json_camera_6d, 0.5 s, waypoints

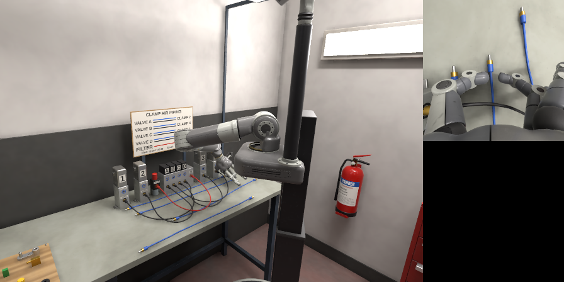R 137 254 1685, 46 79 41, 54 11 -83, 17, tips 0 -21 158, 30 125 157, 0 19 160, -30 122 160. Base. Camera 720, 2 -96 -27
{"arm": {"position": [0.137, 0.254, 1.685], "rotation": [0.704, -0.607, 0.370, 0.538, 0.115, -0.835], "gripper": 0.017, "thumb": [0.000, -0.021, 0.158], "index": [0.030, 0.125, 0.157], "middle": [0.000, 0.019, 0.160], "ring": [-0.030, 0.122, 0.160]}, "base": [0.000, 0.000, 0.000]}

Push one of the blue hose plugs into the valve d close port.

{"arm": {"position": [0.137, 0.277, 1.691], "rotation": [0.703, -0.606, 0.371, 0.540, 0.115, -0.834], "gripper": 0.017, "thumb": [0.000, -0.021, 0.158], "index": [0.030, 0.125, 0.157], "middle": [0.000, 0.020, 0.160], "ring": [-0.030, 0.126, 0.156]}, "base": [0.000, 0.000, -0.001]}
